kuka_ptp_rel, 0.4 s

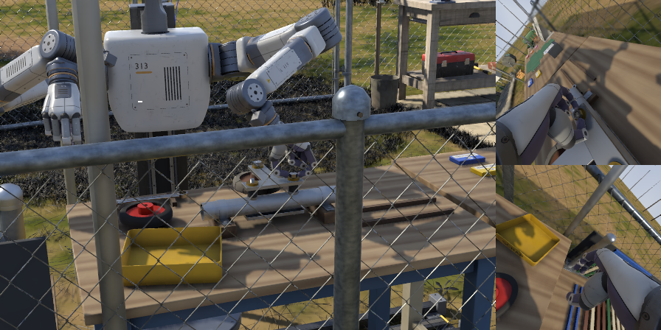R joints 82 44 -57 102 -121 95 -132, 604 -209 221, 0 0 -100, 100 -1 0, 48, tips 15 15 124, 24 78 125, 6 79 125, -10 40 66, -21 39 60. L joints 114 33 -125 94 85 -96 138, 574 275 102, 0 0 -100, -11 -99 0, 11, tips 18 -28 107, 18 -64 108, 6 -45 63, -10 -43 56, -22 -42 51. Torso joints 593. Base. Camera 2090 -86 651, -94 16 -31, 17 98 -2

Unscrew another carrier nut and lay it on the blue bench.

R: PTP_REL {A1 -0.10, A2 0.10, A3 0.01, A4 0.04, A5 -0.01, A6 -0.11, A7 -0.02}
R: GRIP(48.6)
L: PTP_REL {A1 1.79, A2 16.72, A3 1.00, A4 14.07, A5 -18.56, A6 23.72, A7 -41.85}
L: SET_index({index_x -1.2, index_y -1.6, index_z 0.1})
L: SET_middle({middle_x 0.0, middle_y 1.0, middle_z 6.1})
L: SET_ring({ring_x 0.1, ring_y 2.4, ring_z 6.4})
L: SET_little({little_x -0.6, little_y -0.8, little_z 2.4})
